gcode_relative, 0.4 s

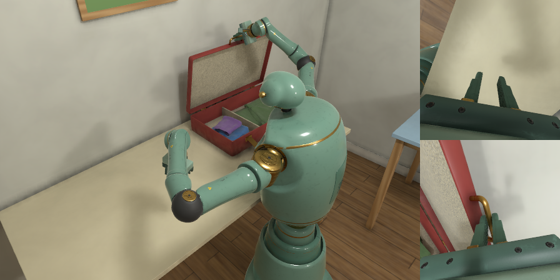R 561 -542 493, 84 -31 -44, 41 -16 90, 10. L 415 306 190, 10 1 -99, 99 -2 10, 30. Base. Camera -173 1039 1037, 42 -71 -57, -87 -48 -4

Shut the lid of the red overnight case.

T1 G91 G1 X-46.3 Y17.1 Z-11.5 A1.1 B3.3 C0.1 S7.4
